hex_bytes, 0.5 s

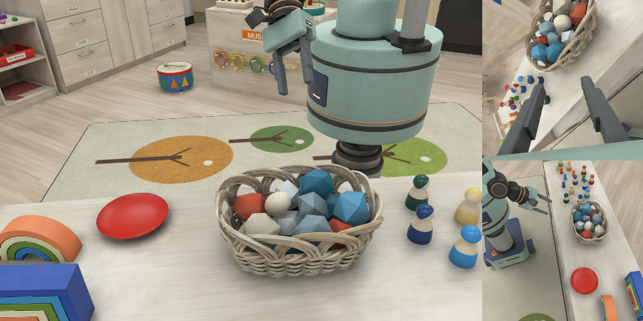R 84 262 641, 6 69 -72, -73 52 44, 44. Camera 450, -2 53 84, 100 4 0

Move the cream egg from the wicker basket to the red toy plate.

91068DA6A4307179A5733
